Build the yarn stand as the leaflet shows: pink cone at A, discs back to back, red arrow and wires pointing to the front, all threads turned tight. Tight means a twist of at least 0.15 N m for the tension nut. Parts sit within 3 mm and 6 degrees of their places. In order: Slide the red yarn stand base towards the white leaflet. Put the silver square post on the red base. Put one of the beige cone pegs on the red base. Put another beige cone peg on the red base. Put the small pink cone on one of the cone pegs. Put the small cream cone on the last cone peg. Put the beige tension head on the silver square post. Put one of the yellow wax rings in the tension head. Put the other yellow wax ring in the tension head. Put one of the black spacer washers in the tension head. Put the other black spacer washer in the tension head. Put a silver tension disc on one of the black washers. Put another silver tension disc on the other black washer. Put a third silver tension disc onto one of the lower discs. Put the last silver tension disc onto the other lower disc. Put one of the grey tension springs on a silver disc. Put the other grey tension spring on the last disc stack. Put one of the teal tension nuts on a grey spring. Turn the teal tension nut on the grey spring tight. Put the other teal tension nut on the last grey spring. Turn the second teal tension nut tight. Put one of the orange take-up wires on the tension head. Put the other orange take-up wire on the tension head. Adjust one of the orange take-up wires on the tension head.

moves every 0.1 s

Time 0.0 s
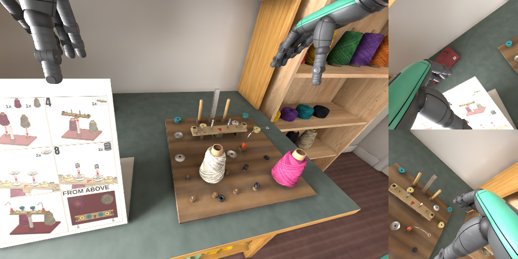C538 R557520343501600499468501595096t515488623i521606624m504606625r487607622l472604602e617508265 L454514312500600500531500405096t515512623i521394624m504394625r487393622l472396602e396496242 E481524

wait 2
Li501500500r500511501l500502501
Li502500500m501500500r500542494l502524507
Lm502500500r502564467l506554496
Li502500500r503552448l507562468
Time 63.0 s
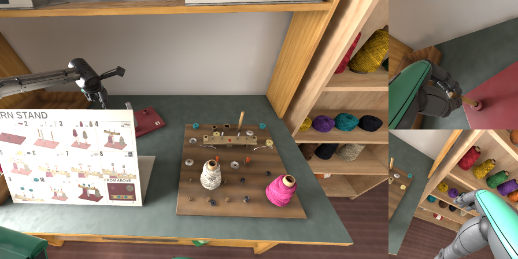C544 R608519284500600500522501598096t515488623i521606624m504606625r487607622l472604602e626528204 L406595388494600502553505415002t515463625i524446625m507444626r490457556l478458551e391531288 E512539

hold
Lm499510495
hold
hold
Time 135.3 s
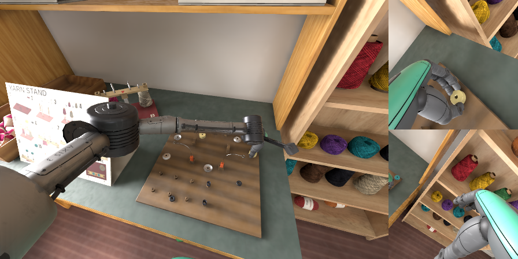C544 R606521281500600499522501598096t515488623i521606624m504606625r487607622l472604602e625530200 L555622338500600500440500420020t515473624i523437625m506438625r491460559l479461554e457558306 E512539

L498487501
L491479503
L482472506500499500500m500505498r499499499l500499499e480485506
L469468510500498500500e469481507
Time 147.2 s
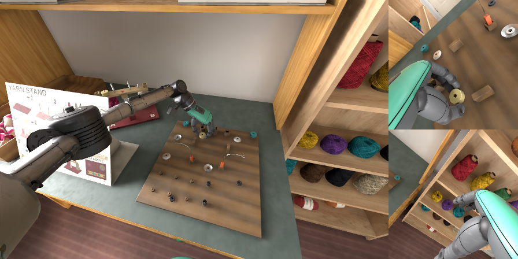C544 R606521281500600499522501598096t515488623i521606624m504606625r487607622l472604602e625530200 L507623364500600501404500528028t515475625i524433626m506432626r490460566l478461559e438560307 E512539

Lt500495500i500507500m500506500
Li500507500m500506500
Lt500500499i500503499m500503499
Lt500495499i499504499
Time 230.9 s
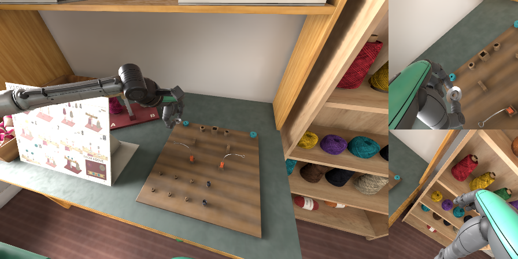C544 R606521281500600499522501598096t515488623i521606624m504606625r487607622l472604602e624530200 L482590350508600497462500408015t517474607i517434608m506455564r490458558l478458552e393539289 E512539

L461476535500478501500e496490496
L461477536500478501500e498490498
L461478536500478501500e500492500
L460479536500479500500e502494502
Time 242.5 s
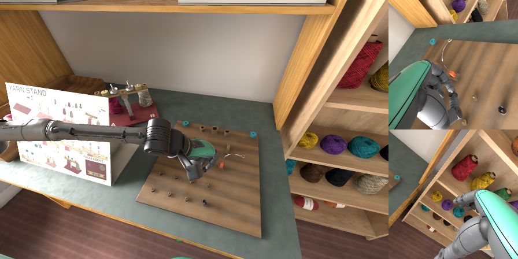C544 R606521281500600499522501598096t515488623i521606624m504606625r487607622l472604602e624530200 L506609310505600493418500443001t517466606i518443608m506457567r490459560l479460554e398546293 E512539

L470458526500491500500
L466462529500488500500
L464465531501486500500
L463468533501485500500
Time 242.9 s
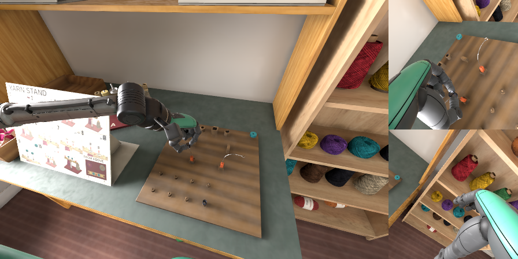C544 R606521281500600499522501598096t515488623i521606624m504606625r487607622l472604602e625530200 L492591323506600495428501430001t517466606i518443608m506457567r490459560l479460554e389539285 E512539

L462471534501484500500
L460473535500483500500e488490484
Re500500500 L459475536501482500500e490491486
L459477536501482500500
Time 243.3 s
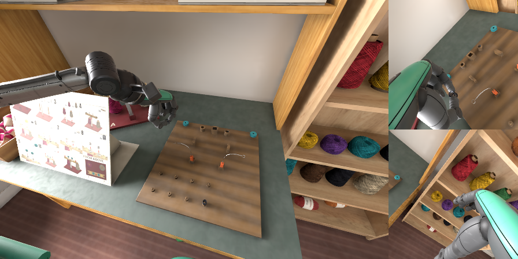C544 R606521281500600499522501598096t515488623i521606624m504606625r487607622l472604602e624530200 L477580337508600497446502416001t517466606i518443608m506457567r490459560l479460554e384536278 E512539

L459479536501482501500
L459480536501481500500
L458481537501481500500
L457483537501482500500
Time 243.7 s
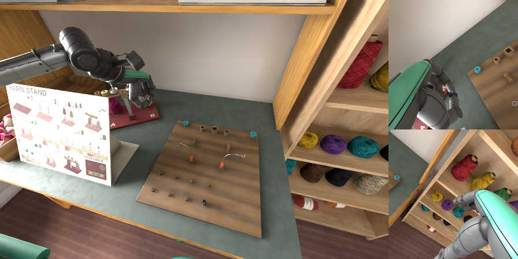C544 R606521281500600499522501598096t515488623i521606624m504606625r487607622l472604602e624530200 L460572352508600500470503405001t517466606i518443608m506457567r490459560l479460554e382535275 E512539

L457484537501482501500
L458486537501483501500
L458488538501484500500
L457490538502485500500e505496508
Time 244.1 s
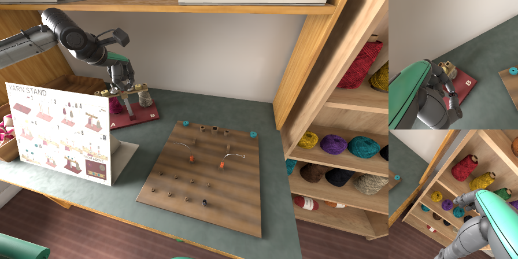C544 R606521281500600499522501598096t515488623i521606624m504606625r487607622l472604602e625530200 L446567365508600503490503401001t517466606i518443608m506457567r490459560l479460554e383534277 E512539

L456493538502486500500e506495509
L456496538501488501500e507495510
L457501537501490501500
L459507536501492501500
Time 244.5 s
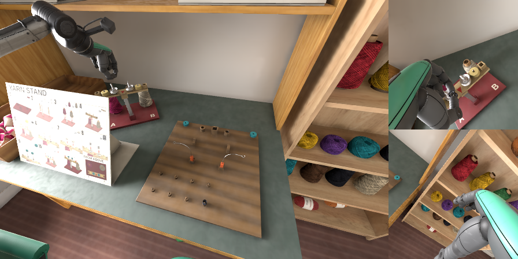C544 R606521281500600500522500598096t515488623i521606624m504606625r487607622l472604602e625530200 L429564381507600505508504400001t517466606i518443608m506457567r490459560l479460554e386532281 E512539

L465514531501495500500
L474521524
L484523515
L493521507501500501500
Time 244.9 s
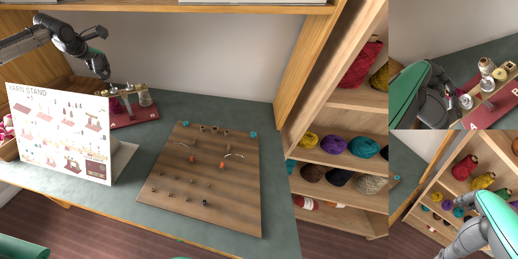C544 R606521281500600499522501598096t515488623i521606624m504606625r487607622l472604602e625530200 L416570392508600505514504401001t517466606i518443608m506457567r490459560l479460554e389534285 E512539

L498515502
hold
L500502500
hold
hold
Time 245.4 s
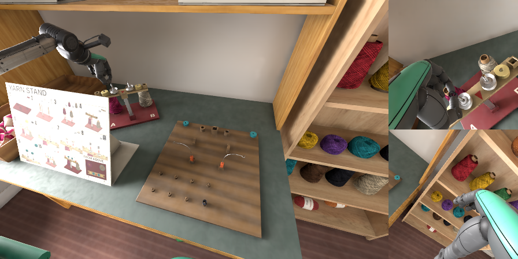C544 R606521281500600499522501598096t515488623i521606624m504606625r487607622l472604602e624530200 L415576394507600506514505401001t517466606i518443608m506457567r490459560l479460554e389535285 E512539

hold
L500501500
L500503500
L500504500
L500503500
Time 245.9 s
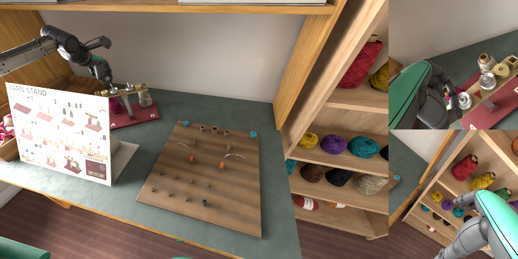C544 R606521281500600499522501598096t515488623i521606624m504606625r487607622l472604602e624530200 L415577394507600506514505401001t517466606i518443608m506457567r490459560l479460554e389536285 E512539

L500502500
L500503500
L500503500
L500503500
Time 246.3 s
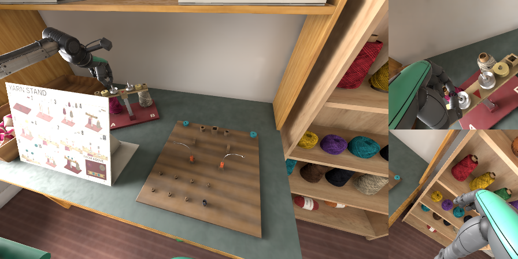C544 R606521281500600499522501598096t515488623i521606624m504606625r487607622l472604602e625530200 L415578394507600506514505401001t517466606i518443608m506457567r490459560l479460554e389536285 E512539

L500504500
L500506500
L500506499
L500506499
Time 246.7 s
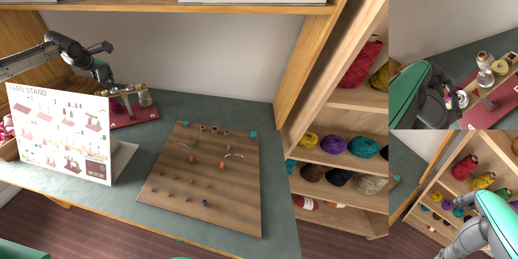C544 R606521281500600499522501598096t515488623i521606624m504606625r487607622l472604602e625530200 L415580394507600506514505401001t517466606i518443608m506457567r490459560l479460554e389536285 E512539

L500506500
L500506500t499498499i501504498m500499500r500499499l500499499
L500506500
L500506500
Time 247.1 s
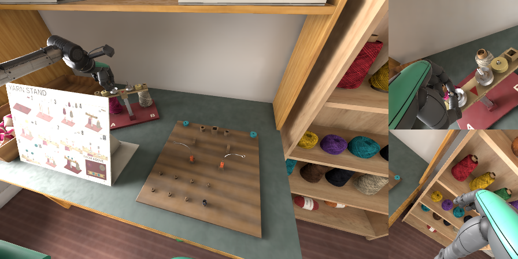C544 R606521281500600499522501598096t515488623i521606624m504606625r487607622l472604602e625530200 L415583394507600506514505401001t517466606i519443608m506456566r490458559l479459553e389537285 E512539

L500505500
L500503500
hold
hold
Li500503498
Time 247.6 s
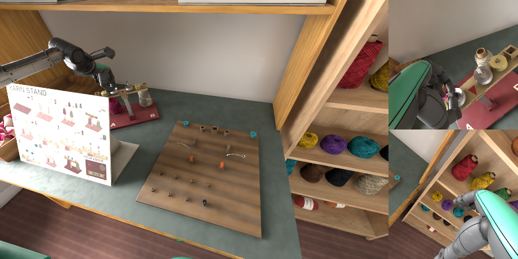C544 R606521281500600499522501598096t515488623i521606624m504606625r487607622l472604602e625530200 L415584394507600506514505401001t516466606i519443608m506456566r490458559l478459553e389538285 E512539

Lt500499500i500501500
Lt500501500i500499500
Lt500502500i500499500
Lt500503500i500498499
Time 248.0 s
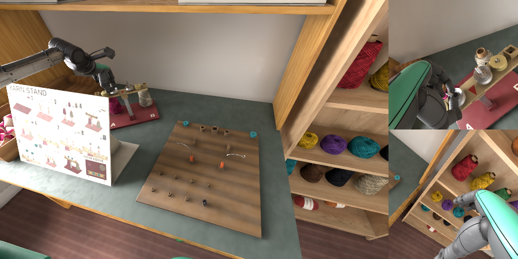C544 R606521281500600499522501598096t515488623i521606624m504606625r487607622l472604602e624530200 L415584394507600506514505401004t516467606i518442608m506456566r490458559l478459553e389538285 E512539

Lt500503501i500497500
Lt500505500i499493500m500500501r500500501l500500501
Lt500503500m500501504r500500502
Lt501501500m500501505l500500502
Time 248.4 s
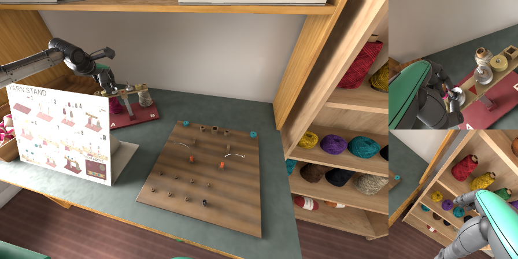C544 R606521281500600499522501598096t515488623i521606624m504606625r487607622l472604602e625530200 L415584394507600506514505401011t516472606i518435608m506456569r490458560l478459554e389538285 E512539

Lm500500505r500500502
L500499500t501500500m500500504r499500502l501502503
L500493500l501502503
L501485499r500500502
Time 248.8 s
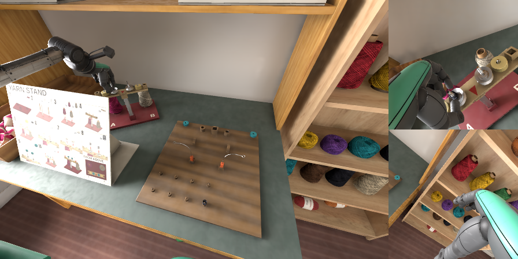C544 R606521281500600499522501598096t515488623i521606624m504606625r487607622l472604602e625530200 L415582394507600506514505401011t517472606i517434608m506457574r490458562l479461557e389537285 E512539

L503472496m500500501r500500502l500500502
L507464492r500500502
L515460484500502500500
L522463476500505500500r500501501l500500501e492488490
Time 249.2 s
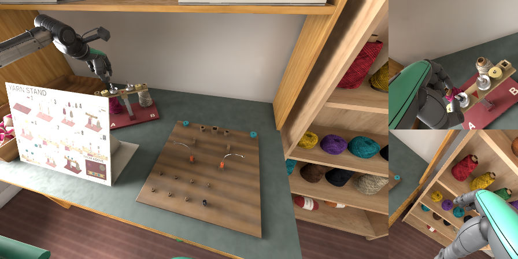C544 R606521281500600499522501598096t515488623i521606624m504606625r487607622l472604602e625530200 L419569389507600507513506401011t517472606i517434608m506457574r490458565l479461559e388535283 E512539

L530470467499509500500r500501501
L535476462499512500500
L539485458499516500500r500501501
L540490457499518500500
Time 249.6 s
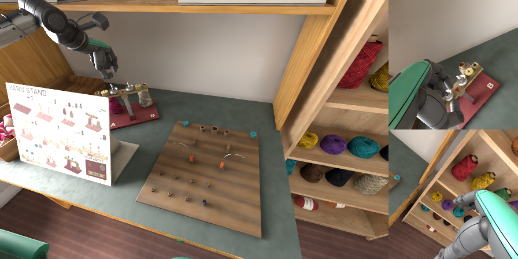C544 R606521281500600499522501598096t515488623i521606624m504606625r487607622l472604602e625530200 L432560374507600506495506400011t517472606i517434608m506457574r490460566l478461560e384533277 E512539

L541496456499521500500
L541499456498522500500
L541503456498524500500
L541505456498525500500
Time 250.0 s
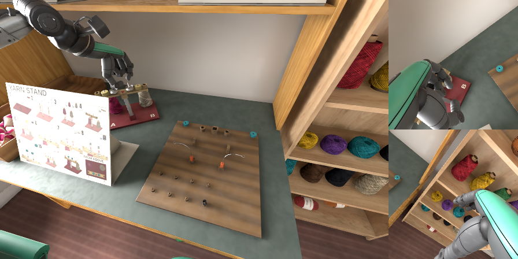C544 R606521281500600499522501598096t515488623i521606624m504606625r487607622l472604602e625530200 L448560356507600502466505406011t517472606i517434608m506457574r490460566l478461560e380533272 E512539

L541508456499527500500
L541510456499527500500
L540512457498528500500
L540514458498528500500
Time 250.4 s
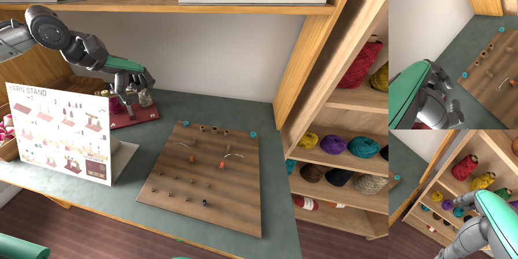C544 R606521281500600499522501598096t515488623i521606624m504606625r487607622l472604602e625530200 L464564339506600498434503425011t517472606i517434608m506457574r490460566l478461560e379534270 E512539

L540517458498528500500
L540519458499528500500e505499510
L539521458499527500500
L538523459499526500500
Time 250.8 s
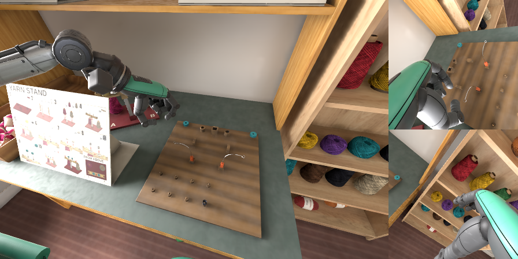C544 R606521281500600499522501598096t515488623i521606624m504606625r487607622l472604602e625530200 L479572322504600495411501454011t517472606i517434608m506457574r490460566l478461560e381534273 E512539

L538527460498525500500
L536530462499524500500
L534533464499523500500
L532537465499521500500
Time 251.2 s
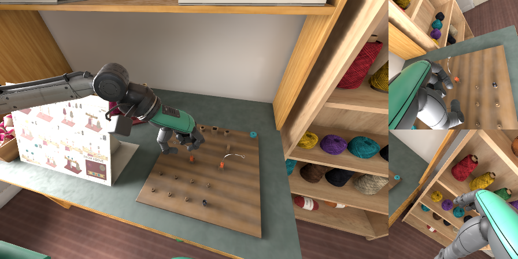C544 R606521281500600499522501598096t515488623i521606624m504606625r487607622l472604602e625530200 L493584307501600493401500486011t517472606i517434608m506457574r490460566l478461560e387537282 E512539

L530540468499519500500e522510525
L527545471500517500500
L522548476500514500500
L518552480500510500500
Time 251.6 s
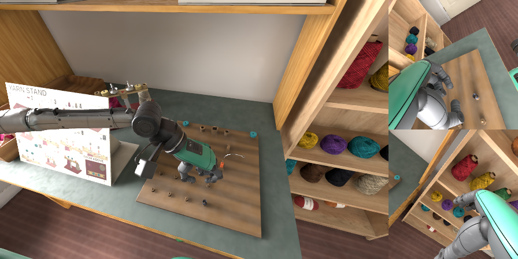C544 R606521281500600499522501598096t515488623i521606624m504606625r487607622l472604602e624530200 L502599296499600492400500506011t517472606i517434608m506457574r490460566l478461560e395543291 E512539

L512551487500506500500
L507547492
L503535496e505513502
L501524498e504507501
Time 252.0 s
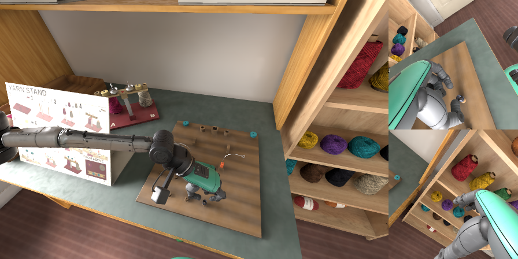C544 R606521281500600499522501598096t515488623i521606624m504606625r487607622l472604602e624530200 L506619292499600492401500512011t517472606i517434608m506457574r490460566l478461560e401551294 E512539

L500512500
hold
hold
hold
L500503500500500499500
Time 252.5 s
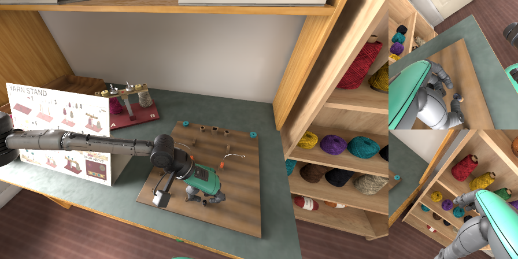C544 R606521281500600499522501598096t515488623i521606624m504606625r487607622l472604602e625531201 L506621292499600492401500511011t517472606i517434608m506457574r490460566l478461560e401552294 E512539

L500508500
L499511500
L500510500
L500506500
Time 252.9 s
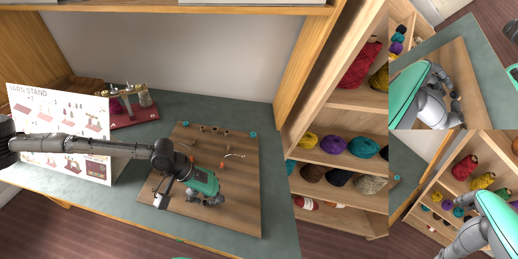C544 R606521281500600499522501598096t515488623i521606624m504606625r487607622l472604602e625531201 L505625292500600492401501511011t517472606i517434608m506457574r490460566l478461560e401553294 E512539

hold
hold
Lt500497500i500504499
Lt500495500i501506499
hold
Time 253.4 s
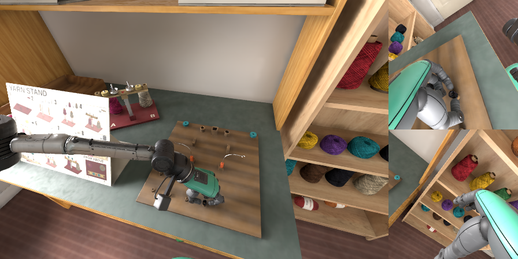C544 R606521281500600499522501598096t515488623i521606624m504606625r487607622l472604602e625531201 L506625292500600492401501511007t517470606i518437608m506457574r490460566l478461560e402553294 E512539

Li501505500
Li500505500
Lt500499500
Lt500502500i500501500
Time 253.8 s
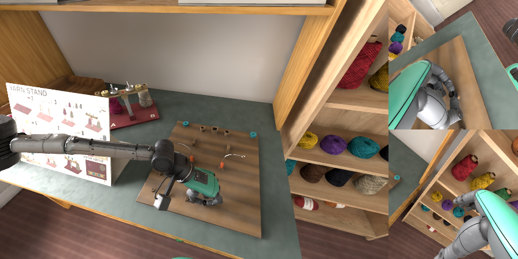C544 R606521281500600499522501598096t515488623i521606624m504606625r487607622l472604602e625531201 L506625292500600492401501511003t517467607i518442608m506457574r490460566l478461560e402553294 E512539

Lt500499498i500502498m500500498r500500498l501500499
Lm500500497r500500497l501500497
Lt501496499i501503499m500500497
Lm500500497r500500497
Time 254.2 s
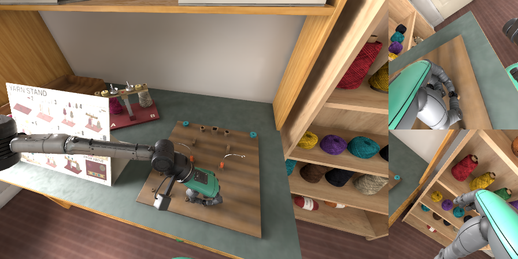C544 R606521281500600499522501598096t515488623i521606624m504606625r487607622l472604602e625531201 L506625292500600492401501511002t517467605i519443607m506457572r490460564l479461558e402553294 E512539

Lm500500497r500500497l500500498
Lt500497499i500503499m500500497l500499498
Lm500500497r500499498l500499498
L500498500
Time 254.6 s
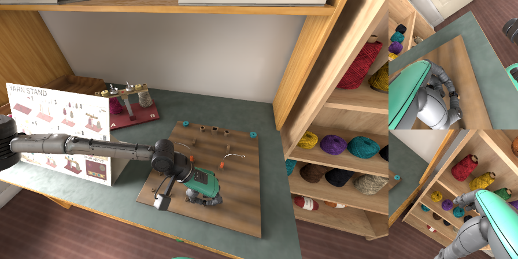C544 R606521281500600499522501598096t515488623i521606624m504606625r487607622l472604602e625531201 L506625292500600492401501511001t518466606i519443608m506457568r490460561l479460555e402553294 E512539

L500493500
L498486502m500499499r500499499l500499499
L495479506
L489473515500499500500
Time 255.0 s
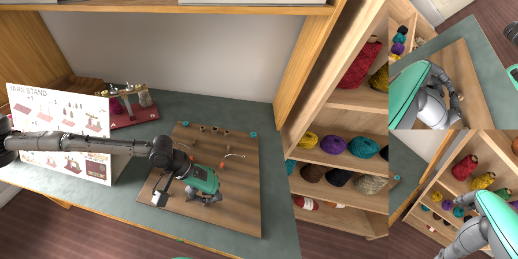C544 R606521281500600499522501598096t515488623i521606624m504606625r487607622l472604602e625531201 L505621293500600492401501511002t517466606i518443608m506456566r490459560l478459554e400551294 E512539

L482468526500497500500
L475468534500492500500
L471470539500487500500
L470473541500482500500
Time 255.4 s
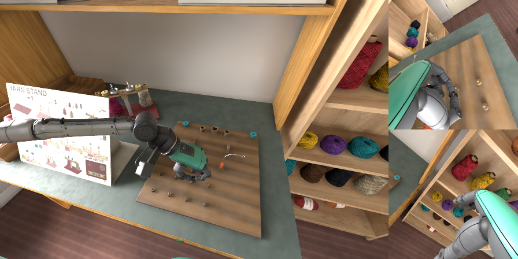C544 R606521281500600499522501598096t515488623i521606624m504606625r487607622l472604602e625531201 L496608305501600492400501501002t517466606i518443608m506456566r490459559l478459554e392546288 E512539

L469476541500479500500
L469477541500476500500
L469479541501475500500
L471480540501474500500
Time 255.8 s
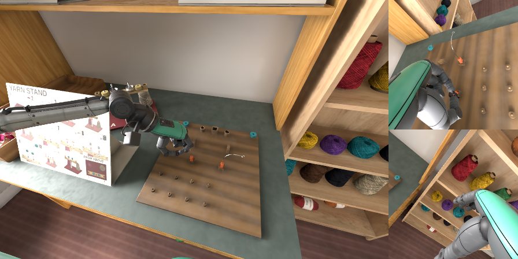C544 R606521281500600499522501598096t515488623i521606624m504606625r487607622l472604602e625531201 L484599322504600493405501470002t517466606i518443608m506456566r490459559l478459554e385542280 E512539

L472482538501474500500
L473483536501474499500
L473485535501474499500
L473485535501474500500e496492495
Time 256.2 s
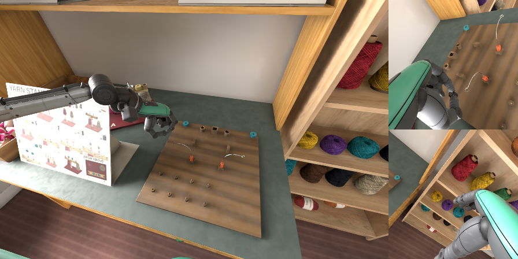C544 R606521281500600499522501598096t515488623i521606624m504606625r487607622l472604602e625531201 L474592337507600496421503438002t517466606i518443608m506456566r490459559l478459554e382540276 E512539

L474485535501474500500
L474485535501474500500
L474486535500474500500
L473486537501474500500
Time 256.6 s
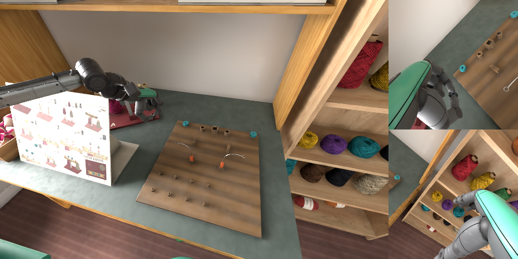C544 R606521281500600499522501598096t515488623i521606624m504606625r487607622l472604602e624530200 L463586351508600499448503414002t517466606i518443608m506456566r490459559l478459554e382537275 E512539

L472485538501474500500
L471485539501474500500
L470485541501474500500
L469486543501475500500
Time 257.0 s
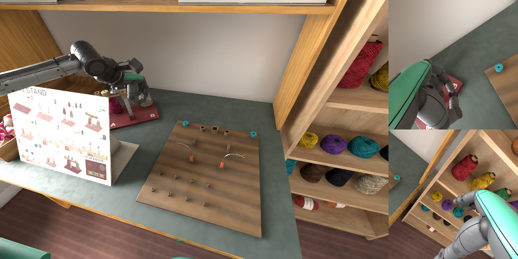C544 R606521281500600499522501598096t515488623i521606624m504606625r487607622l472604602e624530200 L452581368508600503482504402002t517466606i518443608m506456566r490459559l478459554e385536279 E512539

L468486544501477500500
L467487545501481500500i501504498
L467487545501485500500e517494520
L469491542501490501500e518494520
